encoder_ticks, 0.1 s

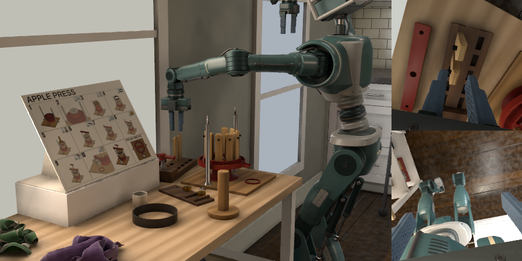R joints 156 38 -110 102 -37 104 -119, 313 -161 523, 0 0 -100, 0 -100 0, 110. L joints 96 52 -110 67 -81 78 -66, 541 417 158, -1 1 -100, -98 -19 1, 24. Torso joints 420. Base. Camera -605 2162 601, 51 -84 -21, -86 -52 0
3819,2483,795,3204,1630,3227,689,110,3138,2643,793,2811,1131,2935,1301,24,420,0,0,2048

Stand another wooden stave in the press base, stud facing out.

3818,2483,795,3204,1630,3227,689,110,3132,2646,794,2807,1131,2928,1291,24,420,0,0,2048
